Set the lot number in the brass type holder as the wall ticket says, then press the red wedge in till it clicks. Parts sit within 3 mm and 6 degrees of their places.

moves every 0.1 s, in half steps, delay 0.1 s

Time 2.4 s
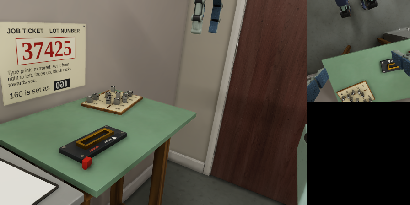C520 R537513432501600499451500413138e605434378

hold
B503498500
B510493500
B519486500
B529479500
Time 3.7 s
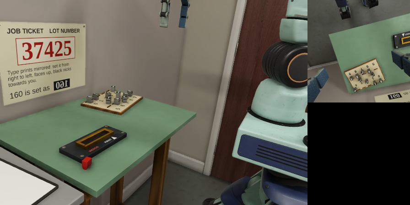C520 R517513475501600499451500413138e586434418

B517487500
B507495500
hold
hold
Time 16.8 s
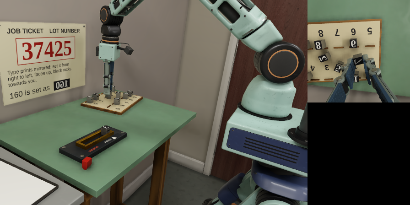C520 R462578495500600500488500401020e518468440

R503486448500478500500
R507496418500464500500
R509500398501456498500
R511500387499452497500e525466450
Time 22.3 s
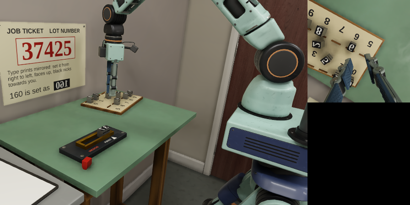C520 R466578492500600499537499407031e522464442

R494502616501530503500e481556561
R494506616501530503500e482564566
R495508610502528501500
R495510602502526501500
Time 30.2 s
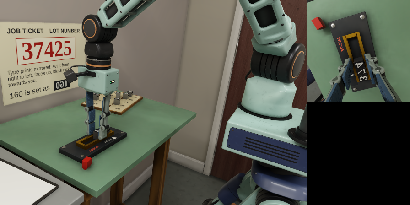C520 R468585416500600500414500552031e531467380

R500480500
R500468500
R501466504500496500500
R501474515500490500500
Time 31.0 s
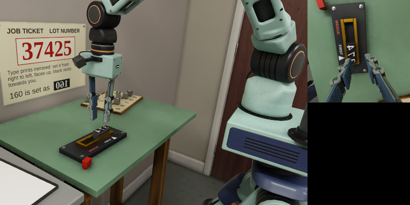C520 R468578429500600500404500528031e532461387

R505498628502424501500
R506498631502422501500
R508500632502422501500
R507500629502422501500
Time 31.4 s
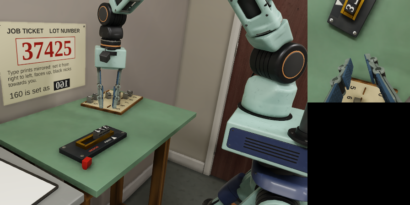C520 R469577457500600500404500471031e525459407

R507500629503422499500
R507500629501422498500e483518589
R507502629500422500500e486524590
R507504629502422501500e493528595
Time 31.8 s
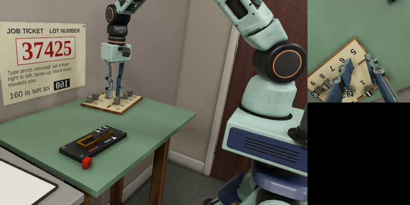C520 R470577485501600500437500422031e521462427

R509508623502426501500e496530592
R506508614502432501500e498534586
R504508588501446503500e501530566
R503506554501466503500e502518539
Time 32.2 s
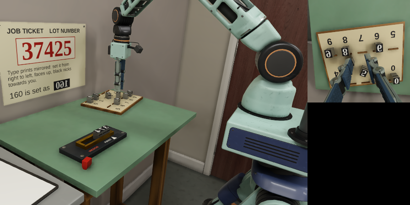C520 R472579511501600500486500401031e520469448

R501502522502484501500e501506517
hold
R500500500
hold
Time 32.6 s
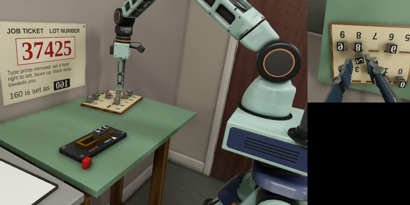C520 R472580516500600500497500400031e520472454

hold
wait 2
R499500497
hold
hold
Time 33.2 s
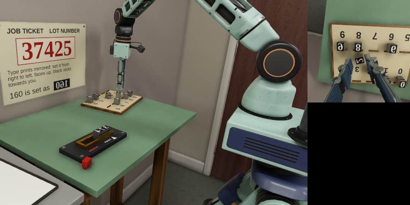C520 R472580516500600500497500400031e520471453

hold
R500510500500502500500
R498520499498504499500
R498526499
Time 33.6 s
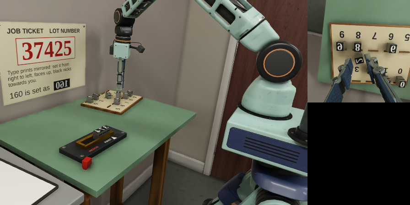C520 R472580516500600500496500400031e520472453

R497526501
R500520500
R500514500
hold
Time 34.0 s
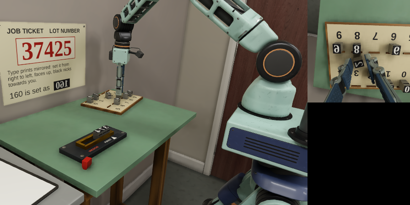C520 R471586516500600500495500400031e519474455

hold
R499500502502500501479
hold
R500500500
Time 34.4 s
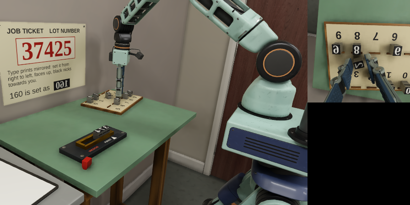C520 R471587516500600500495500400026e518475455

hold
hold
hold
hold
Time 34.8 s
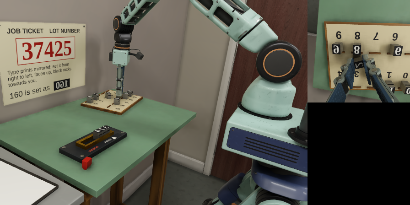C520 R471587516500600500495500400020e518475455

hold
R500490500
R500478500
R500460500
R501450498498502499500
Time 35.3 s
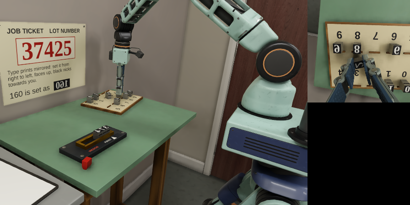C520 R471584516500600500495500400020e519474454

R501456490498506499500
R499472477500512500500
R495486447500530500500
R492494417500548500500
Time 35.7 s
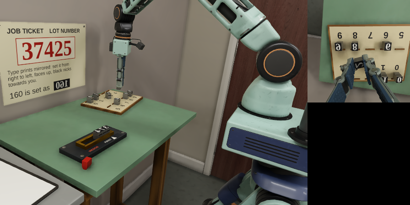C520 R471576513500600500490500400020e521469451

R491498396500558500500e497474417
R492500385498564499500
R493500384498566499500
R491498383498568499500
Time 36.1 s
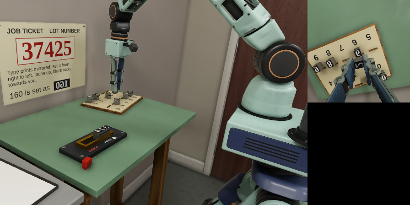C520 R470575492500600500450500413020e521463435

R492500381498568499500
R491500383498566499500
R491500383498566499500e512496415
R491498383498566499500
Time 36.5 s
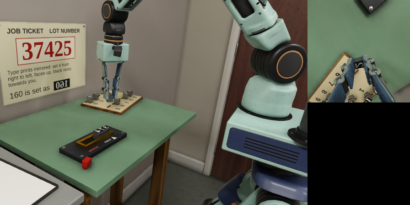C520 R468575466500600500414500449020e525459417

R492500381498568499500
R493500384498568499500
R492504381498568499500
R490506385498566499500e519518420
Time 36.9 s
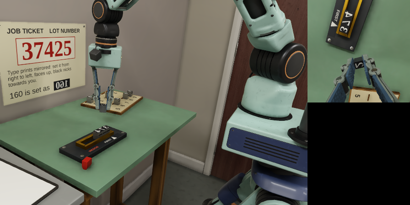C520 R467575437500600500400500504020e530459394

R492510392498562499500e517522424
R494510405500554500500
R496508435500538500500
R497504465498520499500
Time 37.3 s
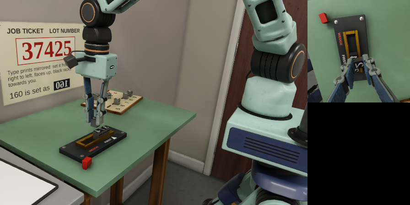C520 R465577417500600500410500543020e533463382

R499500489498508499500
hold
R500500500
hold
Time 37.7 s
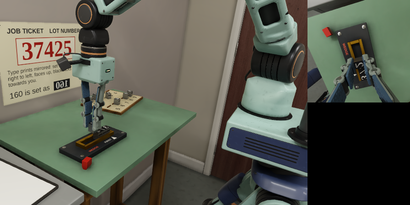C520 R465577412500600500414500551020e534464380

hold
hold
R500506500
R502516501
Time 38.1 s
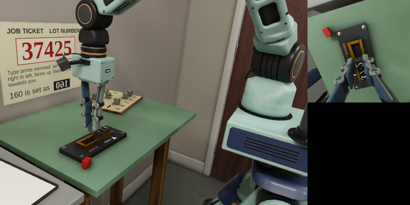C520 R465578412500600500414500551020e534464380

R501520503
R500520500
R500518500
R500516500
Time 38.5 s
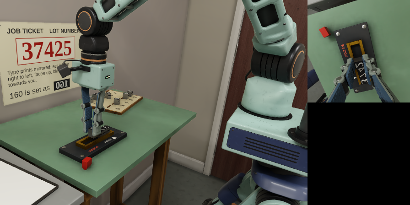C520 R465582412500600500414501551020e532466379

R501512503
R501510503
R499506502
R499504502
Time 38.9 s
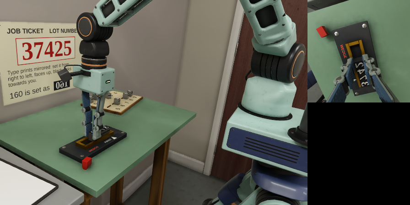C520 R465585412500600500414501551020e531467380

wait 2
R500500500
hold
R500500500502500501511
hold
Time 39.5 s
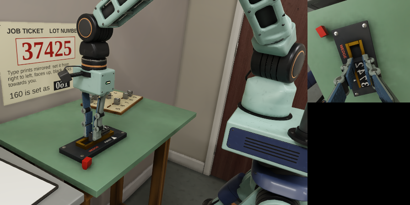C520 R465585412500600500414500551020e531467380

hold
hold
R500500500
R500494500
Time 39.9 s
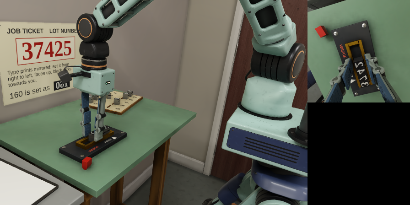C520 R465585412500600500414500551031e531467379

R500486500
R500474500
R500464500
R501468511
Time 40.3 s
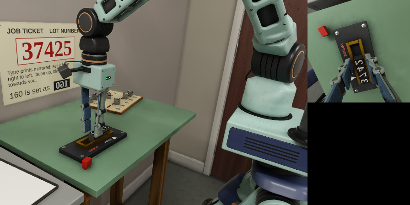C520 R465581413500600500414500551031e532466379

R498482525500502500500
R496492556498506499500
R495498589500508500500
R493500614500510500500e461510546
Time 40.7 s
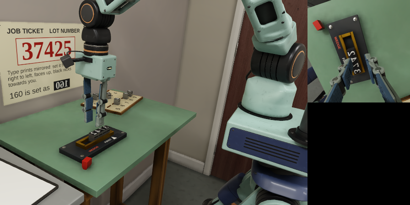C520 R465577422500600500416500554031e532464383

R493500622500510500500e455516552
R494500625500510500500e456516561
R493500626500510500500e456520568
R493500626502510501500e457522570
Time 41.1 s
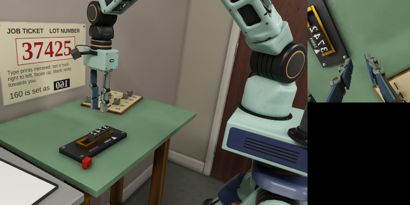C520 R463577448500600499420501560031e522466395

R494502625502512501500e461526571
R494500625502512501500e464530576
R494502625500510500500e467534580
R494504625499510502500e469538585
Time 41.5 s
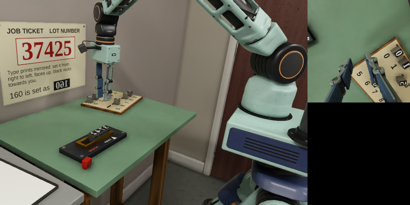C520 R461577479501600499426501567031e511474416

R492508624501510503500
R493510614502510501500
R495512602502510501500
R497510566
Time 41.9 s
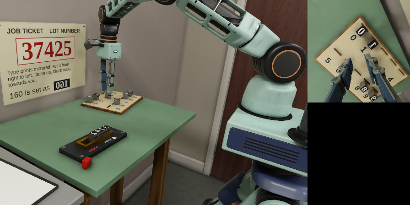C520 R460579505501600499432501573031e507484436

R497504533501502503500
R498500512
hold
hold
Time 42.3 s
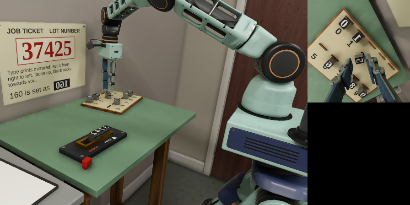C520 R459580510500600499432500574031e506486440

hold
R500508500501502498500
R499518502
R499524502500502500500
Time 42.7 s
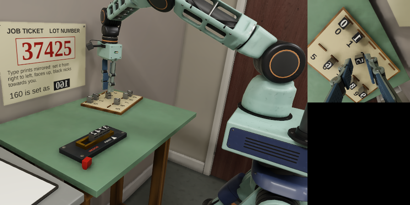C520 R459582510500600500433500574031e506487440

R500524500
R500518500
R500512500
R500506500
